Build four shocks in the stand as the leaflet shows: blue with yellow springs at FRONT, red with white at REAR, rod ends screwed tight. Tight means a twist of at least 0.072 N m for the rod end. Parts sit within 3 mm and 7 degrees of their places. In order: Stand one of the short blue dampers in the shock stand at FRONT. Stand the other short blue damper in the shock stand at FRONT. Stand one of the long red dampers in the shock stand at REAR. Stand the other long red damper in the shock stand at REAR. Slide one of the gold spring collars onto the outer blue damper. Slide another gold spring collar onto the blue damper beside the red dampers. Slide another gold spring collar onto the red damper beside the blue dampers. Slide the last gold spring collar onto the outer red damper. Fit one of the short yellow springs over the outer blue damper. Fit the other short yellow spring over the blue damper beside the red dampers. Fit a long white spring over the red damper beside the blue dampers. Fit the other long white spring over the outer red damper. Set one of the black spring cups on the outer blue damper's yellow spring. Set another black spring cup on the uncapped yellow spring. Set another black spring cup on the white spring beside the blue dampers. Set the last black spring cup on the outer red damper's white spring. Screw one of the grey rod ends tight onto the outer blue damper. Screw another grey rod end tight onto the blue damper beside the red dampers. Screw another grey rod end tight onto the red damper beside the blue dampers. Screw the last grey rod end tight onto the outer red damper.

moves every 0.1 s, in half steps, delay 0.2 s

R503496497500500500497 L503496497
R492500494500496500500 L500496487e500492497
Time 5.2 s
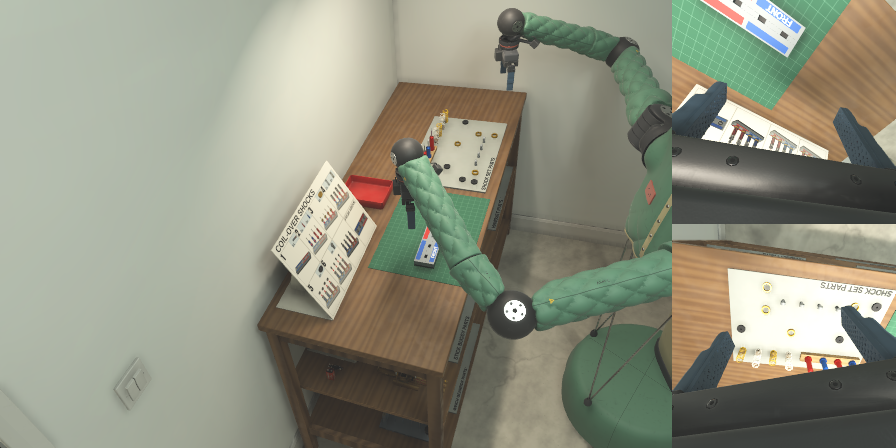C542 R619782724500600500497500400110e730781749 L519796576500600500497500400110e572792473

R478504486500490500490e466498505 L501496472e501472474
R456510475500480500500e447498507 L500498450e504458449
R438516468500472500493e433490508 L500498432e510450433
R426520463500468500500e425480507 L499496421e517442422
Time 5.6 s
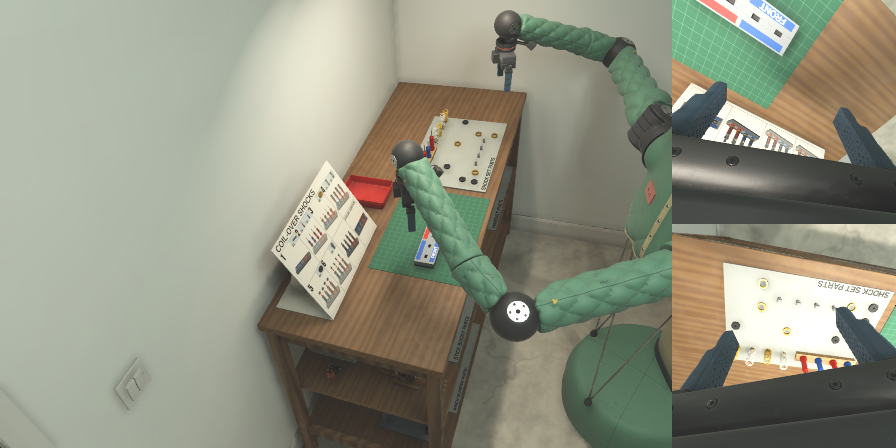C542 R615783722500600500503500400100e727781749 L519796572500600500497500400110e572789469

R423520461502466501492e424470503 L499496418e522440424
R420522461502466501500e425456504 L502496418e521442426
R416524460499464502493 L501494416e528440427
R417524458499462502500 L501496416e528456437
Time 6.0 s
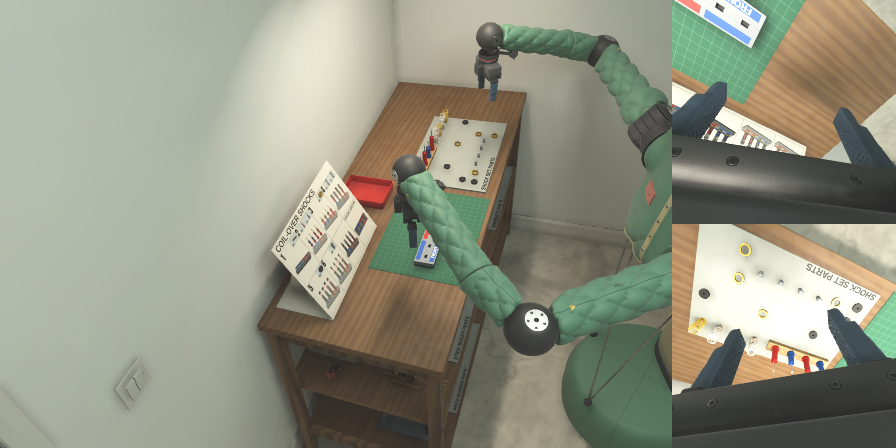C542 R598788715501600500527500404085e713778751 L518796556500600500497500400110e576776451

R417524458500462503492e420436492 L499496415e527484444
R417526458500464503500e417426487 L501498416
R416520460500464503493e415424483 L501496416
R418522461500464500500e410436479 L501498416
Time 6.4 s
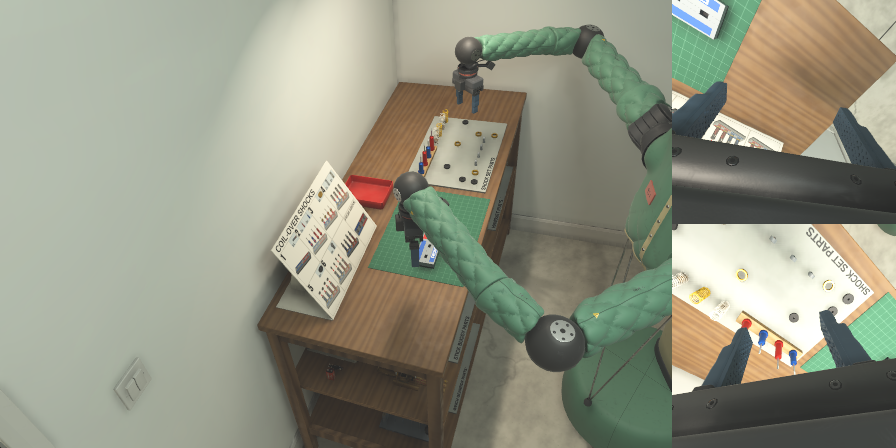C542 R582794707501600500551500414070e697766750 L518796540500600500497500400110e583767434

R417524458500464500493e407434473 L501496419
R422524459499466502500e410430467 L501496419
R425522462500466503495 L499496415
R431520464500470503500 L501496416
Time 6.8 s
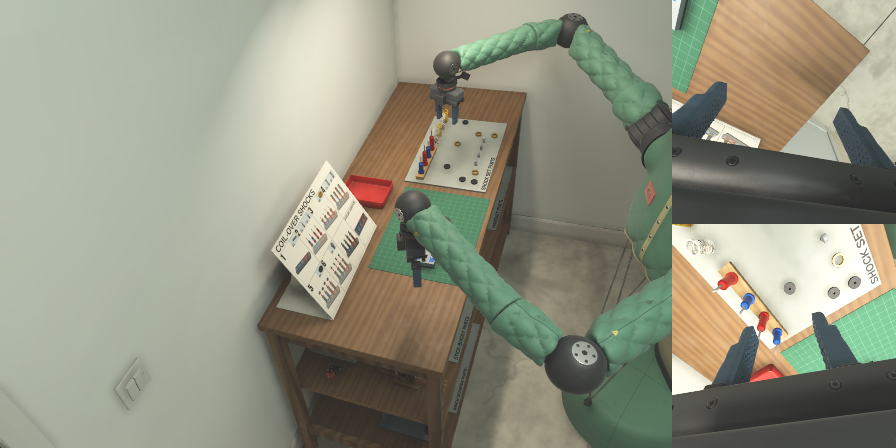C542 R561800698501600500574499433056e680751746 L517796519500600500497500400110e591768421

R436520467499472502495e418454461 L499498421
R444524470499474502500e423456461 L500498432
R447530473500476503500e426466460 L502496449
R460534479500482500500e436480467 L502496470
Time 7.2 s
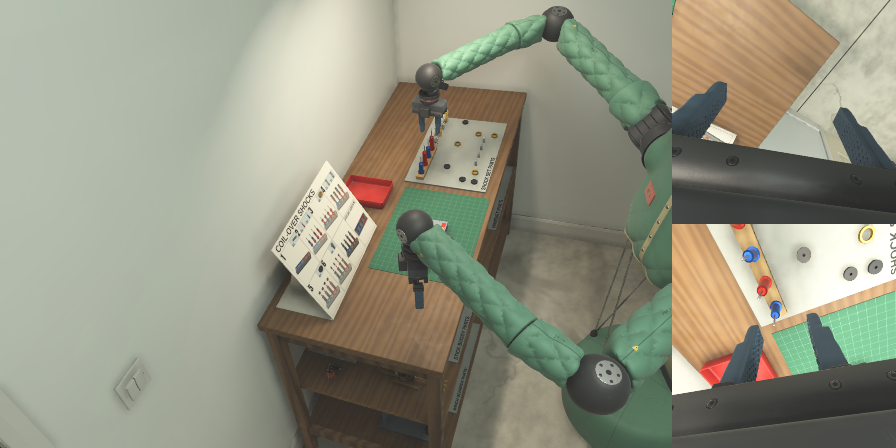C542 R547805691501600500586499450046e665740739 L517796504500600500497500400110e598769411

R475534486500488500500e448482471
R488524492e467484480 L503496497
R498508496500498503503
hold
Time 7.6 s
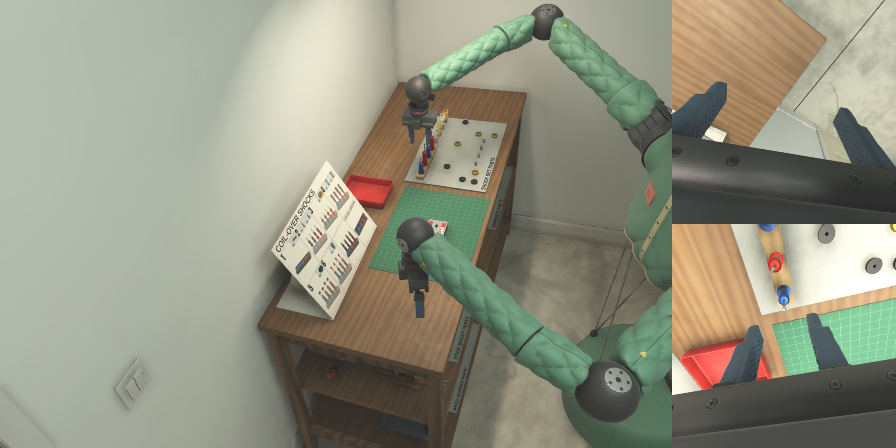C542 R537814687501600500593499463046e654734734 L516796497500600500497500400110e601769407

hold
R501496498500500500496
hold
hold
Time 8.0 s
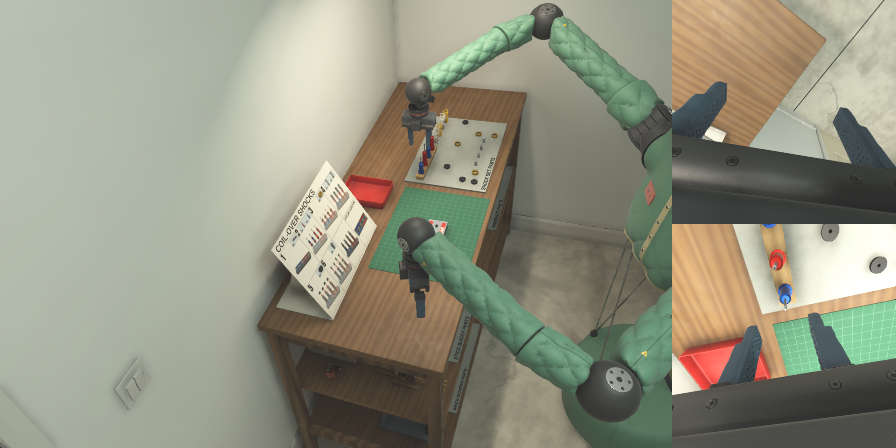C542 R537814687500600500593500463049e654733733 L517796496500600500497500400110e602769406

R503496497
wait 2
L503498497
hold
R505492497 L504496495
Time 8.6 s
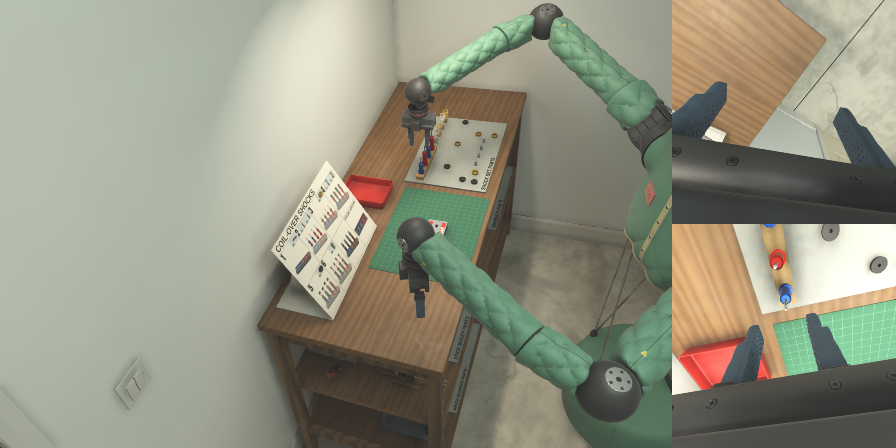C542 R537815687500600500593500463045e653733733 L517796496500600500497500400110e602769406

hold
hold
hold
R501512498
R501530498
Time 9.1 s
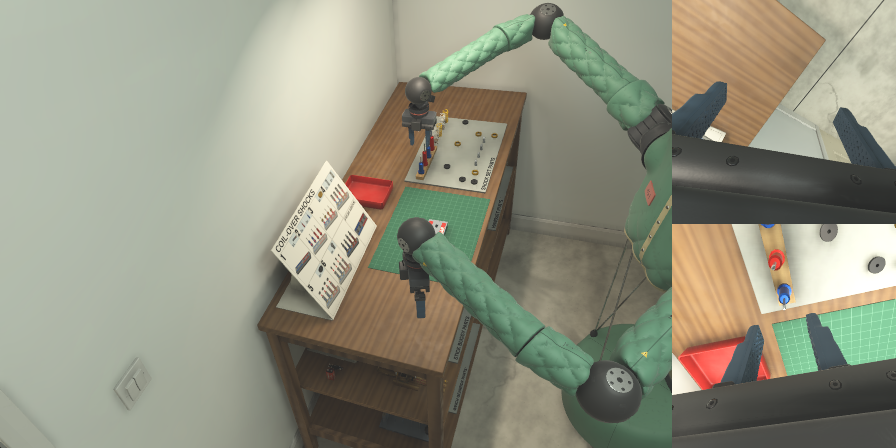C542 R538814686500600500593500463045e654733733 L517796496500600500497500400110e602769406

R503544500
R503554500e469490481
R504558498e466488479
R504554498e468506486
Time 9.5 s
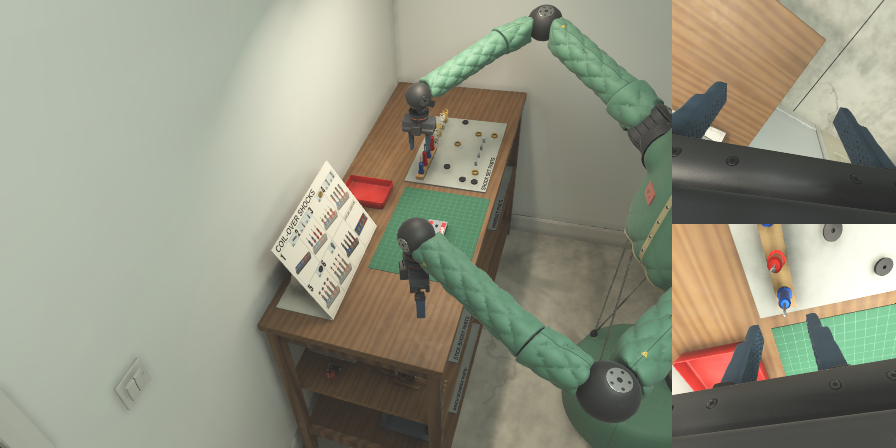C542 R537821687500600500593500463045e653735733 L517796496500600500497500400110e602769406

R504552498
R503546500e466504484
R503534500e467492480
R503518500e472490481
